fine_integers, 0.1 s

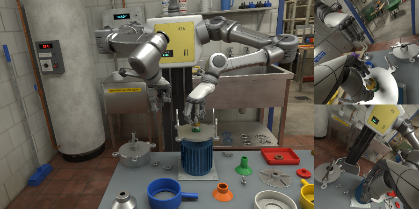R 654 -54 302, 0 -1 -100, -94 34 0, 1, tips 18 39 122, 19 64 123, 7 48 71, -11 45 62. L 593 85 237, 0 0 -100, -71 70 0, 46, tips 13 -19 134, 26 -82 135, 7 -82 136, -11 -44 71. Base. Camera 1456 42 602, -94 -12 -32, -10 99 -7
65434,-5433,30247,18031,-25667,66,85,1775,3875,12191,1895,6408,12293,725,4751,7052,-1086,4519,6229,59322,8528,23731,12098,-28974,7,4643,1345,-1944,13415,2575,-8199,13540,669,-8215,13554,-1078,-4369,7138,0,0,0

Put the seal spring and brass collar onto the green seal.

65437,-5444,30248,18033,-25670,66,0,1576,4284,12093,1954,6006,12142,722,4750,7062,-1088,4516,6237,59541,9503,25738,12087,-28961,-24,4663,1369,-1889,13412,2571,-8206,13537,672,-8265,13562,-1077,-4369,7148,-2,-6,1
